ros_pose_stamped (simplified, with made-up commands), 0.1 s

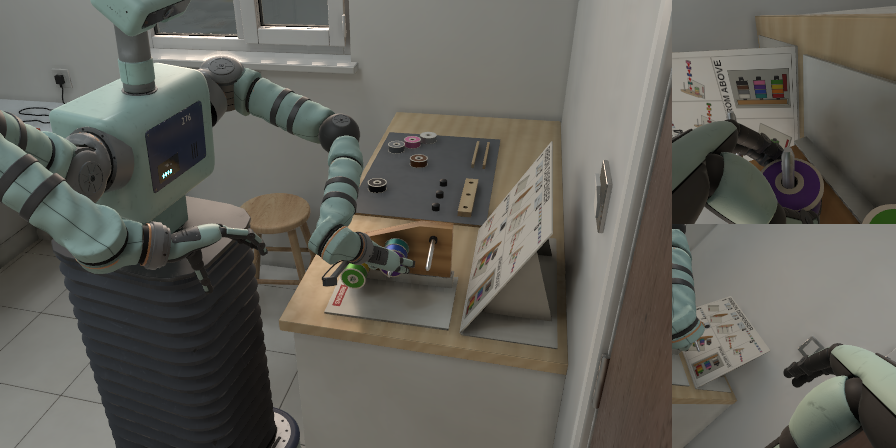R 398 -303 339, 35 36 -87, 61 61 50, 81, tips 13 -10 103, 18 89 104, 3 90 105. L 501 112 99, -15 75 -64, -99 -14 8, 50, tips 13 -14 105, 17 -78 107, 3 -75 105. Base. Camera 876 -963 875, -36 78 -51, 92 39 -5
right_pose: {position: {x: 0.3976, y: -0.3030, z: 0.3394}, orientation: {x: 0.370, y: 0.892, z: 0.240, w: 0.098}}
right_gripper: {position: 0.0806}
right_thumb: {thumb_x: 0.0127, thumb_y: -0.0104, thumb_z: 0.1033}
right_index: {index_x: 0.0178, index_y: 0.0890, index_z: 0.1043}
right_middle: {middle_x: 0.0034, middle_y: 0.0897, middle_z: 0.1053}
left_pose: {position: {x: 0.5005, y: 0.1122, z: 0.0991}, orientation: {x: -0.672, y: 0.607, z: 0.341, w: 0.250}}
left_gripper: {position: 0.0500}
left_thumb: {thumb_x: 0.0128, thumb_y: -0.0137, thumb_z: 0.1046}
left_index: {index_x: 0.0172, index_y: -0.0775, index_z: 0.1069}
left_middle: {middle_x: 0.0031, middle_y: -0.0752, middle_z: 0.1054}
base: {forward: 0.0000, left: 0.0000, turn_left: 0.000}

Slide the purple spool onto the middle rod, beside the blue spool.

right_pose: {position: {x: 0.3975, y: -0.3034, z: 0.3393}, orientation: {x: 0.370, y: 0.892, z: 0.240, w: 0.099}}
right_thumb: {thumb_x: 0.0126, thumb_y: -0.0103, thumb_z: 0.1033}
right_middle: {middle_x: 0.0034, middle_y: 0.0896, middle_z: 0.1053}
left_pose: {position: {x: 0.4999, y: 0.1149, z: 0.0996}, orientation: {x: -0.673, y: 0.606, z: 0.344, w: 0.250}}
left_gripper: {position: 0.0355}
left_thumb: {thumb_x: 0.0120, thumb_y: -0.0248, thumb_z: 0.1032}
left_index: {index_x: 0.0163, index_y: -0.0765, index_z: 0.1069}
left_middle: {middle_x: 0.0034, middle_y: -0.0652, middle_z: 0.1044}
